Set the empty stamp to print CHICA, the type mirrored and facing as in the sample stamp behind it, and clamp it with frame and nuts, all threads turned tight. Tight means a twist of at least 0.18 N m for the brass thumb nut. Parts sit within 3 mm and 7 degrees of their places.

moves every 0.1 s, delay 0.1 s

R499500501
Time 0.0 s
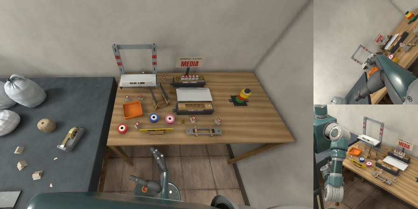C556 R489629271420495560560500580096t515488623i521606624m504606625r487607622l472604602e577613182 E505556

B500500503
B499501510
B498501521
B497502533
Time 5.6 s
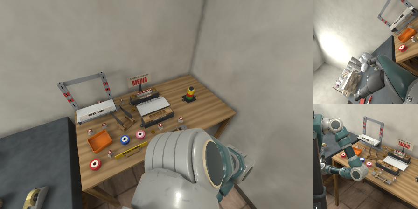C547 R452632245413486453452504588096t515488623i521606624m504606625r487607622l472604602e567618290 E428547

R484499541494513504500e499503492
R485498546493515505500e498504491
R487496550493517506500e498505490
R490495555493518506500e498505489
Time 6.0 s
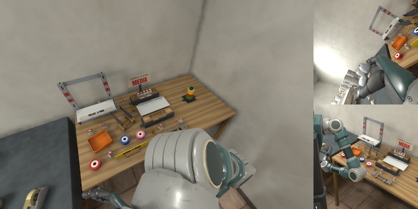C547 R447631263407477471469509595096t515488623i521606624m504606625r487607622l472604602e566619286 E428547

R494495559493519507500e498505488
R499493563492520509500e498504487
R505492567492521511500e497505486
R512491569492522513500e497505485
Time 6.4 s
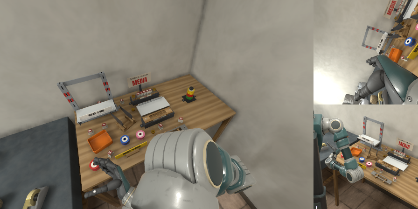C547 R446628292407463501495517598096t515488623i521606624m504606625r487607622l472604602e565621282 E428547

R520490570493523514500e497505485
R529489570493524515500e496505484
R538488570494525517500e496505483
R547487567495525518500e495505483
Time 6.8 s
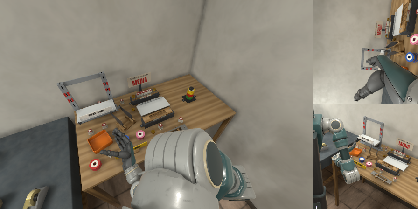C547 R461621327427443539526529592096t515488623i521606624m504606625r487607622l472604602e564623275 E428547

R556488562496525519500e496504482
R563490557497524520500e496503482
R567491551499521520500e498501483
R568492546500516519500e500499484
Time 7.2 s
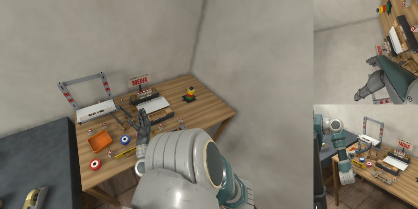C547 R486617349457430557542540581096t515488623i521606624m504606625r487607622l472604602e563624268 E428547

R569492542500511519500e503497485
R572490537501509519500e505496486
R577487533502508519500e506494486
R581484527504507519500e506493485
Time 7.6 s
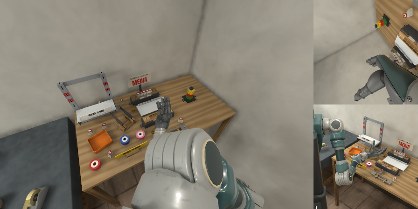C547 R522611368490420559540551576096t515488623i521606624m504606625r487607622l472604602e565622262 E428547

R582479522505506518500e505494486
R569469519508503512500e501498489
R534455520509498498500e491507498
R488447522508494480500e479517508
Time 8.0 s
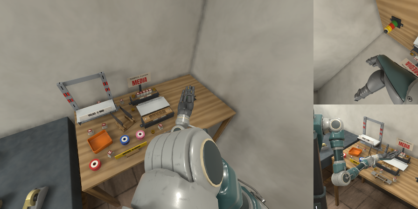C547 R544595377496413549537544582096t515488623i521606624m504606625r487607622l472604602e564621258 E428547

R454450521506494467500e470524516
R441458519504497459500e466525520
R444468518502502456500e464523521
R454478518500508455500e463520522
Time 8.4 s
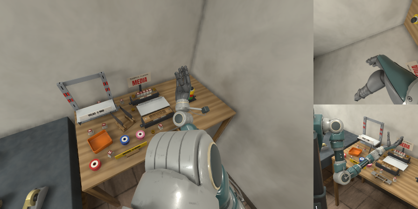C547 R523581384452424544551517584096t515488623i521606624m504606625r487607622l472604602e551631265 E428547

R466487520497512456500e463517523
R480495523494516458500e463514523
R495503525491519460500e462512523
R510510525488522463500e462509522
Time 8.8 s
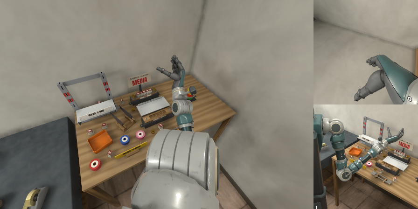C547 R514581396430473566571481568096t515488623i521606624m504606625r487607622l472604602e535638274 E428547

R522515522484524466500
R534521517480525470500
R543526511477525475500e462502522
R548530504475525479500e460500523
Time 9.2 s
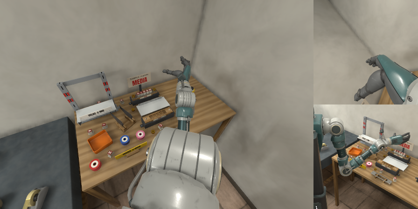C547 R532592404457521588581466548096t515488623i521606624m504606625r487607622l472604602e520640282 E428547

R546535497472524485500e461497523
R539536492472522491500e463495523
R528534490475519497500e464492524
R516530493478517502500
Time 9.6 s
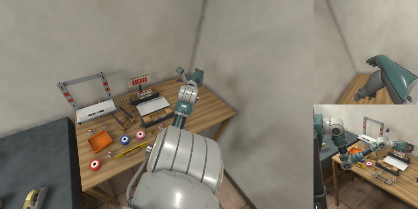C547 R547607401486555583589471535096t515488623i521606624m504606625r487607622l472604602e504638291 E428547

R506525496481516504500
R499519498484515505500
R496514497486514506500
R495509496487513506500e474483523
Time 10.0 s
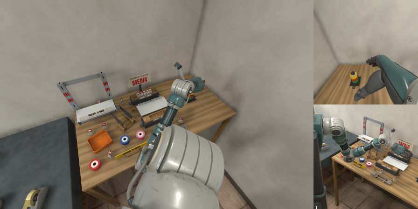C547 R549617399498573568597485519096t515488623i521606624m504606625r487607622l472604602e491632300 E428547

R494506495488512505500e476482522
R494504494489512504500e479483519
R495502493490512504500e482483518
R495500492491511504500e484483517
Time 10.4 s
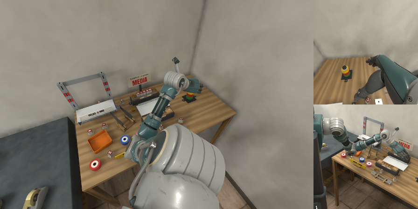C547 R547620396504583556600494502096t515488623i521606624m504606625r487607622l472604602e482625308 E428547

R496498491492511504500e486484515
R496497491493510503500e488485514
R497496492494509502500e489486513
R497496492494508502500e491487512
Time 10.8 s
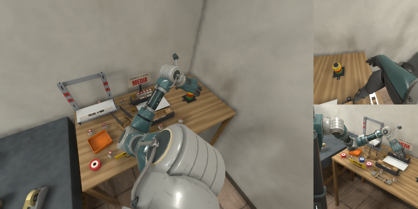C547 R545619393507589546599498487096t515488623i521606624m504606625r487607622l472604602e476619313 E428547

R497495492495507502500e493488510
R497495493496506502500e494489508
R498496494496505502500e495491508
R499497494497504501500e497493507
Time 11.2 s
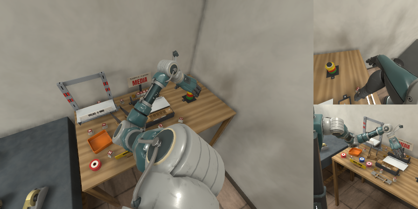C547 R544617390509592539598500478096t515488623i521606624m504606625r487607622l472604602e472614317 E428547

R500497495498503501500e498495505
R500498496e499496503
R500499498499501500500
hold
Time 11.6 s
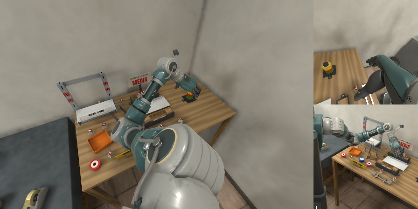C547 R544617389510593536597500475096t515488623i521606624m504606625r487607622l472604602e471613317 E428547

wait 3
R501499498
R501498497
hold
hold
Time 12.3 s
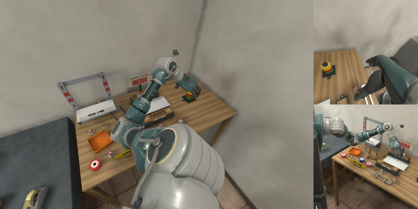C547 R544617388510593536597500475096t515488623i521606624m504606625r487607622l472604602e471613318 E428547

hold
R501501498
R501505498e501505501
R501511498e501512502
R501518499e501519502
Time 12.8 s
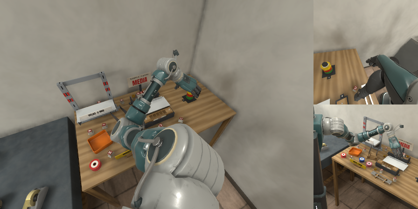C547 R544617388510593536597500475096t515488623i521606624m504606625r487607622l472604602e471614317 E428547

R501523499e501522501
R500528499e501524499
R500525498e501523499
R501521498e502521501
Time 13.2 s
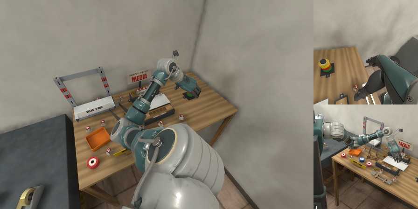C547 R544619388510593536597500475096t515488623i521606624m504606625r487607622l472604602e471615317 E428547

R501518498e502520502
R501519499e501520502
R501520499e501520502
R501520499e501520502
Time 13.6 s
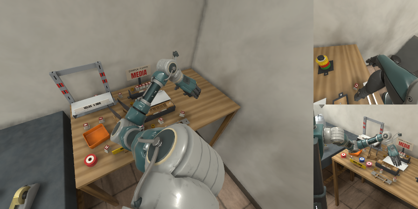C547 R544618388510593536597500475096t515488623i521606624m504606625r487607622l472604602e471615317 E428547

R500520498e501520501
R500519498e501520502
R501518498e501520503
R501514499e501518505
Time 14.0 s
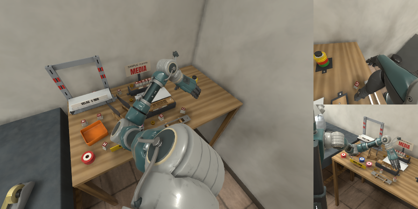C547 R544618388510593536597500475096t515488623i521606624m504606625r487607622l472604602e471613317 E428547

R501507499e501511504
hold
hold
hold
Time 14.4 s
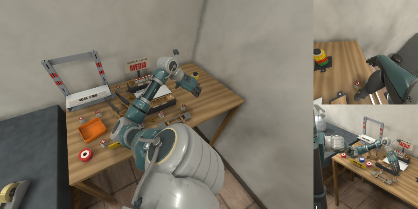C547 R544616388510593536597500475096t515488623i521606624m504606625r487607622l472604602e471613318 E428547

R500501499
hold
Rm500499500
Ri498500500m500485500r500492501l500499501
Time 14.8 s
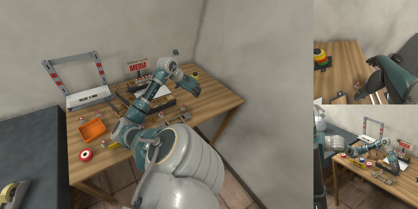C547 R544617389510593536597500475096t515488623i521606624m504606625r487607622l472604602e471613318 E428547

Ri496500500m500453485r500462496l502480507
Ri495500500m501445465r502437471l505448498
Rm502459453r502447450l507438471
Ri498500500m502483465r502474452l505459452
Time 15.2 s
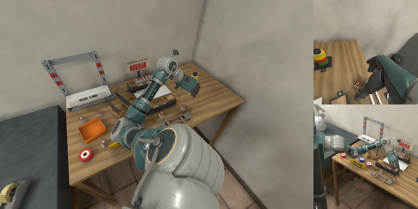C547 R544617388510593536597500475076t515488623i517605624m505553601r488552606l475565607e471613318 E428547

Rm501495483r501496473l502487464
Rl500500485
Rl501500498
R501496498t500505501i500495501m500500499r500500499l501501496
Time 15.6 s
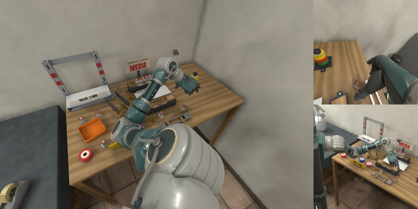C547 R544617388510593536597500475072t515488623i515606624m506544575r490540567l479538563e471613318 E428547

R501490498t500511501i500489501r500500499
R501499496t500512501i500488501
R501522494t500513500i500487500l500500499
R501541492t500512500i500487500
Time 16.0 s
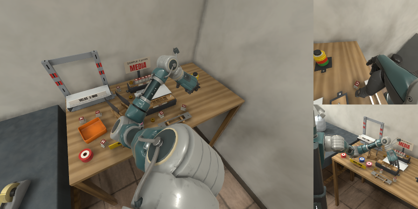C547 R544619387510593536597500475051t515501624i516591625m506544574r490540566l479539560e471614316 E428547

R501549490t500513500i500487500
R501548491501500501500t500513500i500487500
R501543494t500512500i500495500
R501534496i500495500
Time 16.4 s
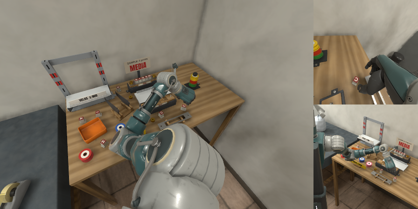C547 R544637385509593537597500475030t515515624i516577625m506544574r490540566l479539560e471621306 E428547

R500524497t500502500i500497500e506509491
R500514498t500498500i499500500
Rt500508499i500491499m500500499r500500499l500500499
R501500499t500501500i500499500m500499500r500500499l500499500
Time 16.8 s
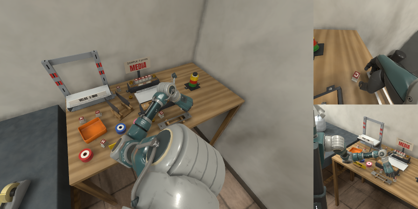C547 R544646384509593537597501475025t515519624i515575625m506544574r490540566l479539560e472623303 E428547

Rt500508499i501492499m500500499l500500499
Rt500497500i500503500m500500501r500500501l500500501
R501503502500502500500
R503508507500504500500i499504501
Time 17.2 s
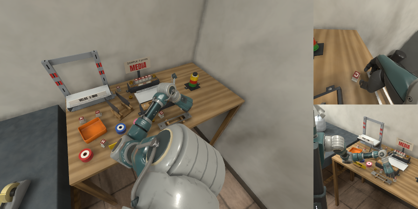C547 R544646384509593537597501475018t515523624i516570625m506543574r490540566l478539559e473623304 E428547

R504513510500504500500
R504516510500503500500
R503515508500502500500
R502512505
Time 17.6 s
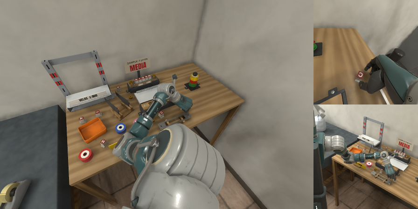C547 R546653389511593536595500469023t515521624i515573626m506543574r490540566l478539560e475623307 E428547

R501507502
R501503500
hold
hold
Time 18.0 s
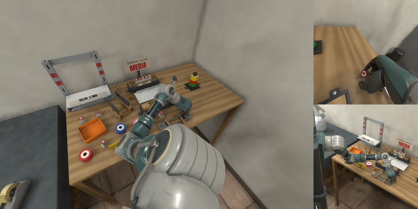C547 R546655390511593536595500469023t515521624i515573626m506543574r490540566l478539560e476623307 E428547

Rt500504501i500494500
hold
Rt500505500i500494500
Rt500506500i500493500
Rt500506500i500494500
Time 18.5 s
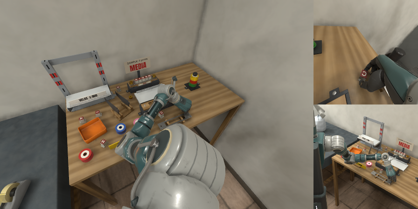C547 R546655390511593536595500469015t515525625i515567626m506543574r490540566l478539560e476623307 E428547

Ri501493500
Rt500502499i501496499
Rt500508497i501491497m500500498r500500498l501500498
Rt501514496i502487495m500500497r500500497l501500497
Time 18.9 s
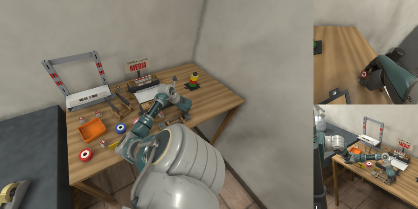C547 R546655390511593536595500469011t515527625i516563626m506543574r490540566l479539560e476623307 E428547

Rt501516495i502486495m500500497r500500497
Rm500500497r500500497l501500497
Rm500500497r500500497
Rt502514496m500500497r500500497l501500498
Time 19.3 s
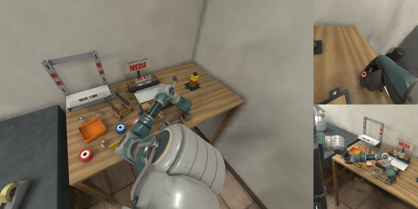C547 R546655390511593536595500469009t515529624i516562625m506544571r490540562l479539556e476623307 E428547

Rm500500497r500500497l500500498
hold
R501492498m500500497r500501497l500500498
R501481498
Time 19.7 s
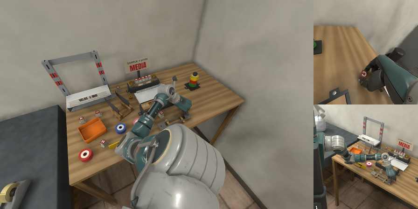C547 R546655390511593536595500469009t515529624i516562625m506544567r490540559l479539554e476623307 E428547

R500469499500497500500m500500497l500501498
R499460499500493500500
R497464499500489500500m500501498r499501499
R493479499501484500500
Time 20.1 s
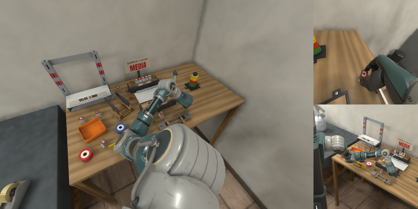C547 R546641390509593537597500476009t516529624i516562625m507544564r490541557l479540552e474621309 E428547

R490492500501481500500m500501499r500501499l500501499
R489496499500481500500
R490497499500481500500
R490497499501481500500r499502499l500501500e508509489
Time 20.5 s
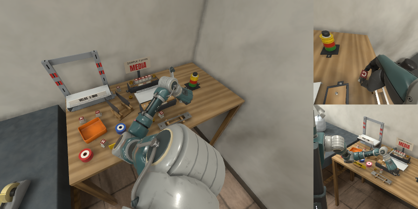C547 R540637390498593537600500506010t516529624i516562625m507545563r490542556l478541551e474623305 E428547

R490497500501481500500e510509490
R489497500500481500500e509508493
R489496500500481500500e509508495
R489496500501481501500e511507495
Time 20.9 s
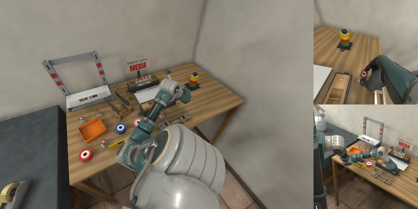C547 R535636391488593535594500534010t516529624i516562625m507545563r489543556l478542551e477627301 E428547

R490496500501481501500e512507496
R490497499501482500500
R490497499500482500500
R489497500500481501500
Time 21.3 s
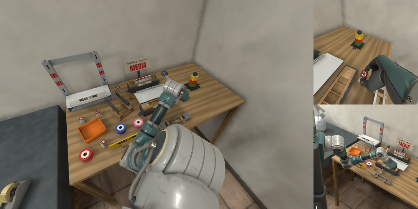C547 R530635391479593531583500555010t516529624i516562625m507545563r489543556l478542551e482630299 E428547

R489497500501481501500
R489497500501481500500
R490497500500481500500
R490497501500481500500
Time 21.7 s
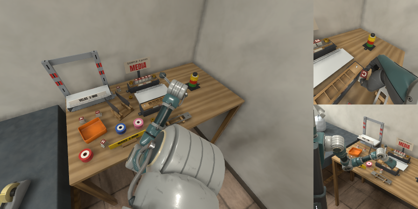C547 R525634391471593524564500577010t516529624i516562625m507545563r489543556l478542551e488632299 E428547

R489498501501481501500
R488498500501481501500
R489497500500481500500
R489497501500481500500
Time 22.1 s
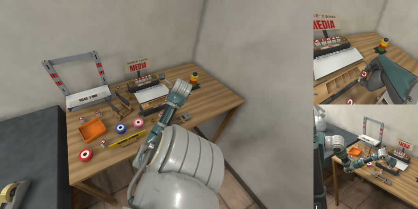C547 R520634392465593515540500592010t516529624i516562625m507545563r489543556l478542551e494633301 E428547

R489498501501481501500
R488499500501482501500
R488498500500482500500
R488498501500481500500
